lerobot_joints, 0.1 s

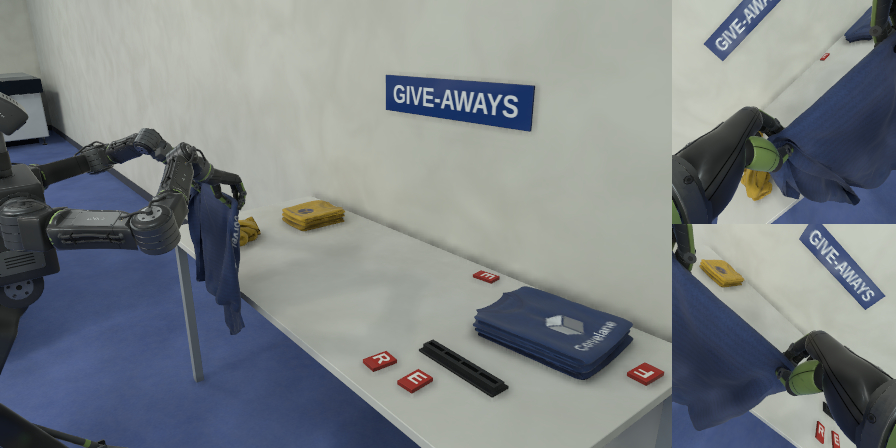R joints 89 48 -70 107 58 -76 48, 566 -174 351, 20 4 -98, 96 17 21, 0, tips 19 48 120, 21 64 127, 3 60 125, -13 54 122, -28 55 109. L joints 91 30 -73 102 53 -81 59, 565 56 349, 19 -5 -98, -96 18 -20, 1, tips 20 -46 121, 22 -64 127, 5 -60 126, -13 -53 122, -27 -54 109. Torso joints 466. Base. Camera -38 -1601 828, 53 78 -34, 82 -57 -3
{"right_j1.pos": 88.8, "right_j2.pos": 47.7, "right_j3.pos": -69.6, "right_j4.pos": 106.9, "right_j5.pos": 58.2, "right_j6.pos": -75.6, "right_j7.pos": 48.5, "right_grip.pos": 0, "right_thumb_x.pos": 19.1, "right_thumb_y.pos": 48.3, "right_thumb_z.pos": 120.4, "right_index_x.pos": 20.6, "right_index_y.pos": 63.7, "right_index_z.pos": 126.8, "right_middle_x.pos": 3.2, "right_middle_y.pos": 59.9, "right_middle_z.pos": 125.5, "right_ring_x.pos": -12.8, "right_ring_y.pos": 53.7, "right_ring_z.pos": 122.5, "right_little_x.pos": -27.8, "right_little_y.pos": 54.9, "right_little_z.pos": 109.5, "left_j1.pos": 91.2, "left_j2.pos": 30.1, "left_j3.pos": -73.4, "left_j4.pos": 102.1, "left_j5.pos": 52.8, "left_j6.pos": -81.1, "left_j7.pos": 59.3, "left_grip.pos": 1, "left_thumb_x.pos": 19.7, "left_thumb_y.pos": -46.0, "left_thumb_z.pos": 121.3, "left_index_x.pos": 22.1, "left_index_y.pos": -63.7, "left_index_z.pos": 126.7, "left_middle_x.pos": 4.9, "left_middle_y.pos": -59.9, "left_middle_z.pos": 126.2, "left_ring_x.pos": -12.6, "left_ring_y.pos": -53.3, "left_ring_z.pos": 121.8, "left_little_x.pos": -27.3, "left_little_y.pos": -54.2, "left_little_z.pos": 109.2, "t1.pos": 465.7, "forward.pos": 0.0, "left.pos": 0.0, "turn_left.pos": 0.0}

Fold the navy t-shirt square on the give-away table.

{"right_j1.pos": 85.3, "right_j2.pos": 47.1, "right_j3.pos": -71.4, "right_j4.pos": 107.7, "right_j5.pos": 55.7, "right_j6.pos": -74.2, "right_j7.pos": 50.7, "right_grip.pos": 0, "right_thumb_x.pos": 21.2, "right_thumb_y.pos": 79.4, "right_thumb_z.pos": 100.0, "right_index_x.pos": 19.5, "right_index_y.pos": 32.0, "right_index_z.pos": 112.6, "right_middle_x.pos": 4.5, "right_middle_y.pos": 46.3, "right_middle_z.pos": 118.6, "right_ring_x.pos": -12.6, "right_ring_y.pos": 52.2, "right_ring_z.pos": 121.9, "right_little_x.pos": -27.7, "right_little_y.pos": 54.9, "right_little_z.pos": 109.5, "left_j1.pos": 88.0, "left_j2.pos": 32.3, "left_j3.pos": -75.6, "left_j4.pos": 103.7, "left_j5.pos": 51.7, "left_j6.pos": -78.6, "left_j7.pos": 60.3, "left_grip.pos": 0, "left_thumb_x.pos": 21.4, "left_thumb_y.pos": -80.2, "left_thumb_z.pos": 98.9, "left_index_x.pos": 19.7, "left_index_y.pos": -33.8, "left_index_z.pos": 113.2, "left_middle_x.pos": 4.9, "left_middle_y.pos": -45.8, "left_middle_z.pos": 118.9, "left_ring_x.pos": -12.5, "left_ring_y.pos": -53.0, "left_ring_z.pos": 121.3, "left_little_x.pos": -27.0, "left_little_y.pos": -53.9, "left_little_z.pos": 109.1, "t1.pos": 468.3, "forward.pos": -0.1, "left.pos": 0.1, "turn_left.pos": 0.0}
